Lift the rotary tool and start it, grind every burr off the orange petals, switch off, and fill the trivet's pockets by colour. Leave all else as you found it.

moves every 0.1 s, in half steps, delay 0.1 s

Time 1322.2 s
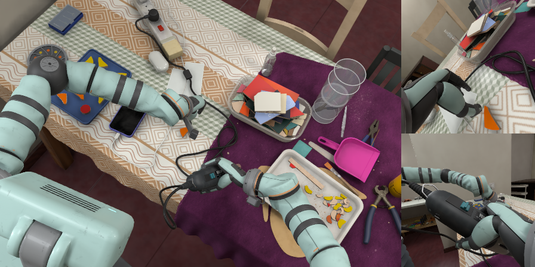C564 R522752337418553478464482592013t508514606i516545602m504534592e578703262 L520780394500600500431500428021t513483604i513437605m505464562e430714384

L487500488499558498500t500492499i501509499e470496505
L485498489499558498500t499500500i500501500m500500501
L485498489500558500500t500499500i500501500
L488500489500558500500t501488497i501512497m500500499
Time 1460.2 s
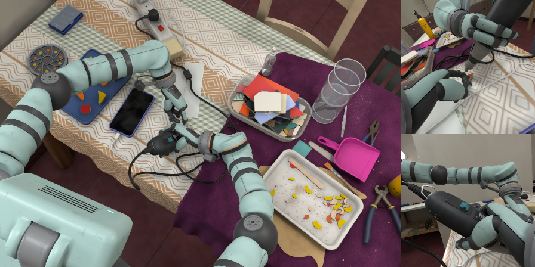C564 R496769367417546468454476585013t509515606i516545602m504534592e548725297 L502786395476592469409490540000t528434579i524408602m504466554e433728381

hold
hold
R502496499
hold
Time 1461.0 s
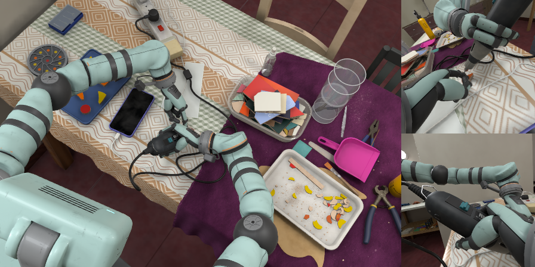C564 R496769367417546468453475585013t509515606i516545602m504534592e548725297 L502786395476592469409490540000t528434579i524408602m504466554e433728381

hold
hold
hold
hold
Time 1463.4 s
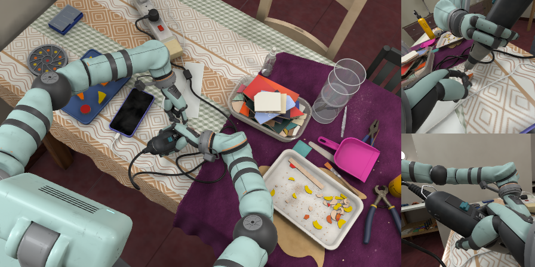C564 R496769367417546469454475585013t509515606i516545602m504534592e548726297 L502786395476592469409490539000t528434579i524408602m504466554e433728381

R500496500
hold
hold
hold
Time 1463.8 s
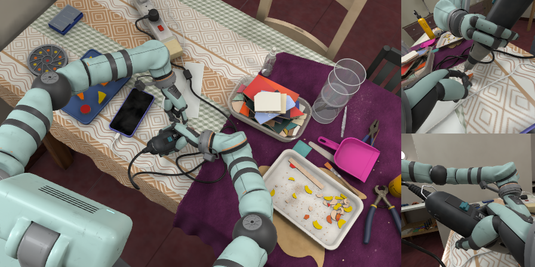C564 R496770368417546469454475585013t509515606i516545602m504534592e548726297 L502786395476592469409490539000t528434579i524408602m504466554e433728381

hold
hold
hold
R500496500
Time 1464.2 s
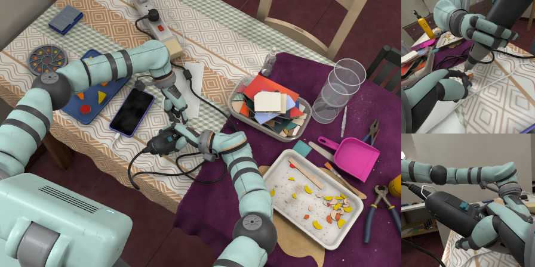C564 R496770368417546469454475585013t509515606i516545602m504534592e548726297 L502786395476592469409490539000t528434579i524408602m504466554e433728381

R500496500500502500500
hold
hold
hold
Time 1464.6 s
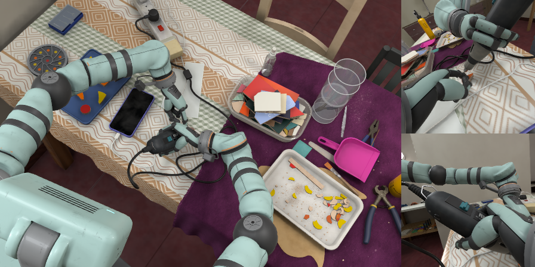C564 R496769368417546469455475586013t509515606i516545602m504534592e548726297 L502786395476592469409490539000t528434579i524408602m504466554e433728381

hold
hold
R500496500
hold
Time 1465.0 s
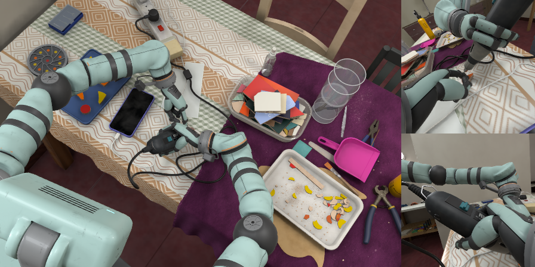C564 R496770368417546469455475586013t509515606i516545602m504534592e548726297 L502786395476592469409490539000t528434579i524408602m504466554e433728381

Li494511502
hold
hold
hold
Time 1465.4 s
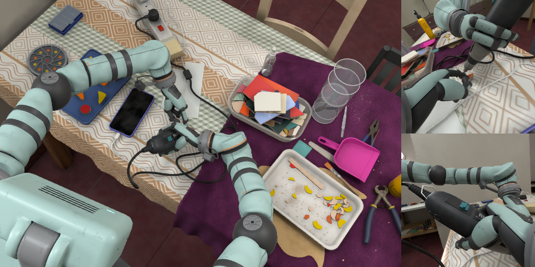C564 R496770368417546469455475586013t509515606i516545602m504534592e548726297 L503786395476592469409489540000t528434579i524408601m504466554e433728381

R500496500 Li494510503
hold
hold
hold
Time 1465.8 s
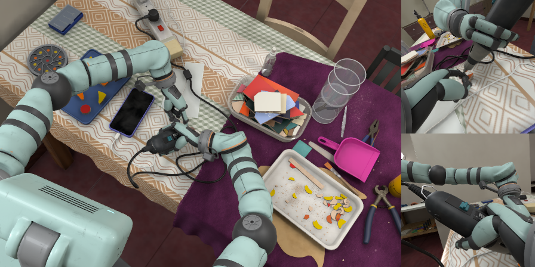C564 R496770368417546469455475586013t509515606i516545602m504534592e548726297 L502786395476592469409489540000t528434579i524408601m504466554e433728381

hold
Li493510504
R500496500500502500500
Li493512504
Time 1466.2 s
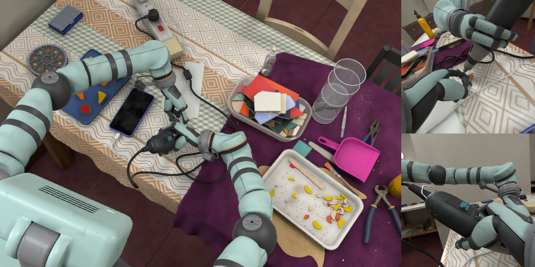C564 R496770368417546470455475586013t509515606i516545602m504534592e548726297 L502786395476592469409489540000t528434579i524408601m504466554e433728381

hold
R502498499
hold
Li494511503
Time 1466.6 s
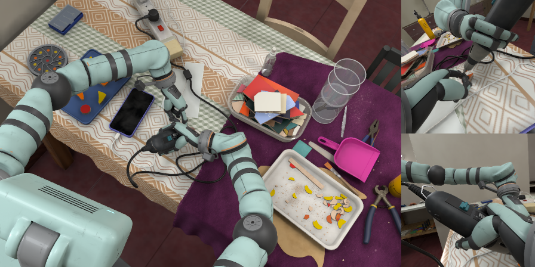C564 R496770368416546470456475586013t509515606i516545602m504534592e548726297 L502786395476592469409490540000t528434579i524408602m504466554e433728381

hold
hold
R500496500
hold
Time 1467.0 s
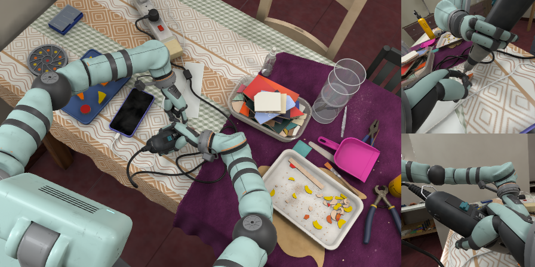C564 R496770369416546470456475586013t509515606i516545602m504534592e548726297 L502786395476592469409490540000t528434579i524408602m504466554e433728381

hold
hold
hold
R503494497
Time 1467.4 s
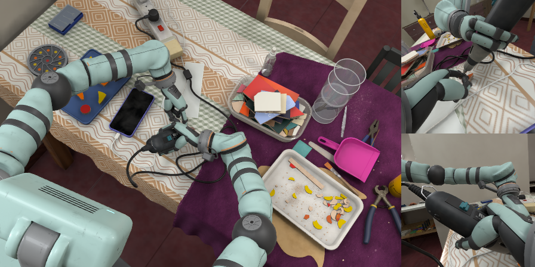C564 R496770369416546470456475586013t509515606i516545602m504534592e548726297 L502786395476592469409490539000t528434579i524408602m504466554e433728381

R502494496500498500500 Li494511502
hold
R502496499
R502496499500498497500
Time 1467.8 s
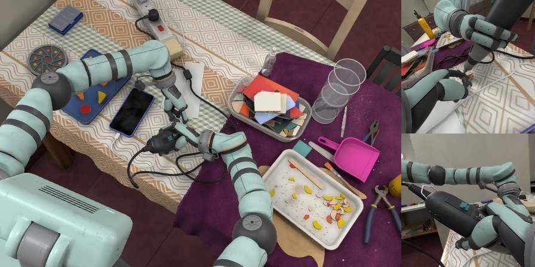C564 R496770368416546470455475586013t509515606i516545602m504534592e548726297 L503786395476592469409490540000t528434579i524408602m504466554e433728381

hold
R500496500500500500500
hold
Li494511504
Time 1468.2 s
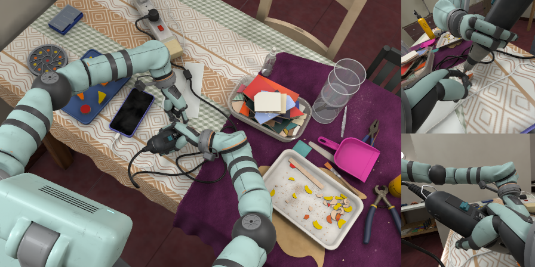C564 R496770368417546469455476586013t509515606i516545602m504534592e547726298 L503786395476592469409489540000t528434579i524408601m504466554e433728381

hold
hold
hold
hold
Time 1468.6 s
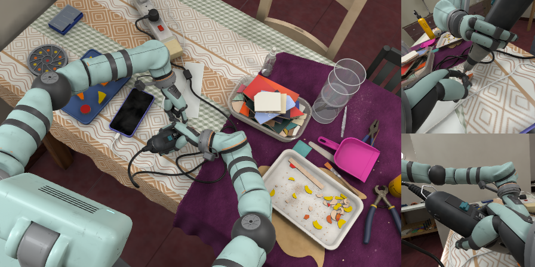C564 R496770368417546469455476586013t509515606i516545602m504534592e547726298 L502786395476592469409490539000t528434579i524408602m504466554e433728381

R500496500
hold
hold
hold
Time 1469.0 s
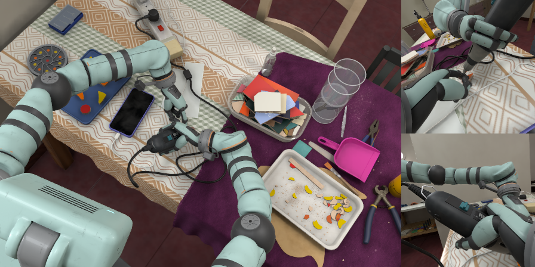C564 R496770369417546469455476586013t509515606i516545602m504534592e547726298 L502786395476592469409490539000t528434579i524408602m504466554e433728381

hold
Li494510503
hold
Li494510502
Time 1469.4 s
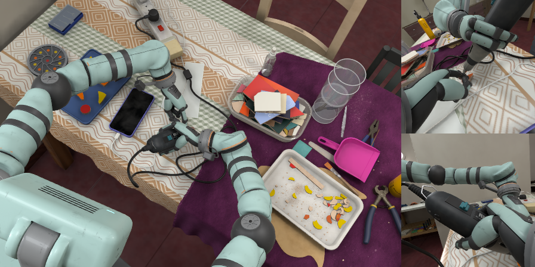C564 R496770369417546469455476586013t509515606i516545602m504534592e547726298 L502786395476592469409490540000t528434579i524408602m504466554e433728381

hold
R500496500
hold
Li494511503
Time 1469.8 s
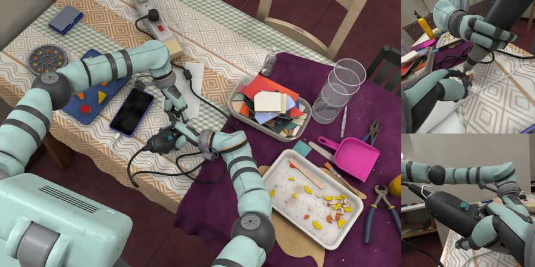C564 R496770369417546469455476586013t509515606i516545602m504534592e547726298 L502786395476592469409490540000t528434579i524408602m504466554e433728381

hold
hold
hold
hold
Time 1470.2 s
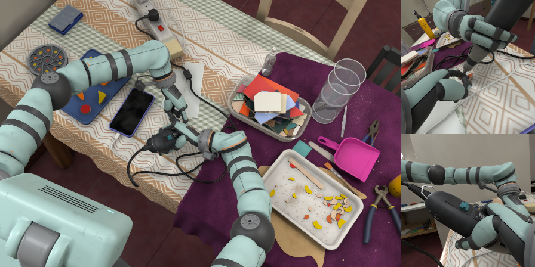C564 R496770369417546469455476586013t509515606i516545602m504534592e547726298 L503786395476592469409490539000t528434579i524408602m504466554e433728381

Li494512503
hold
hold
Li494511504
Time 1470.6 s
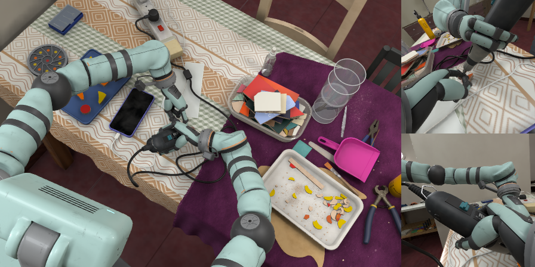C564 R496770369417546469455476586013t509515606i516545602m504534592e547726298 L503786395476592469409490539000t528434579i524408602m504466554e433728381

hold
R500498500
R500498500500502500500
Li494510503
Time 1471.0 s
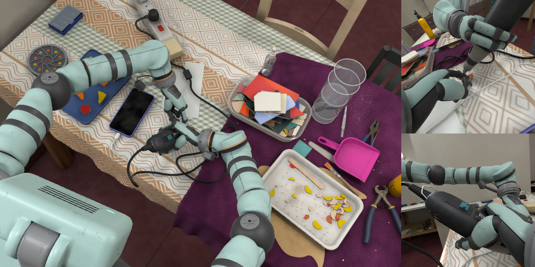C564 R496770369417546470455476586013t509515606i516545602m504534592e547726298 L502786395476592469409490539000t528434579i524408602m504466554e433728381

hold
Li494509503
hold
Li494510503
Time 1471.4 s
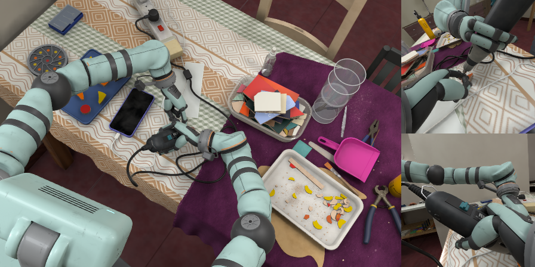C564 R496770369416546470456476586013t509515606i516545602m504534592e547726298 L502786395476592469409490539000t528434579i524408602m504466554e433728381

Li494511503
hold
Li494511502
hold
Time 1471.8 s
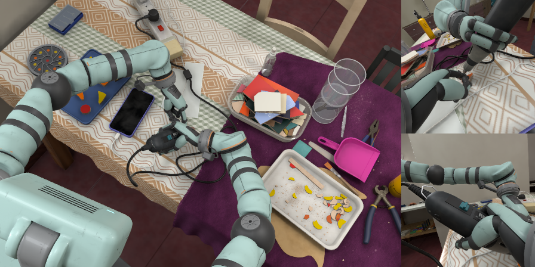C564 R496770369416546470456476586013t509515606i516545602m504534592e547726298 L502786395476592469409490539000t528434579i524408603m504466554e433728381

Li494509502
hold
R500496500
hold
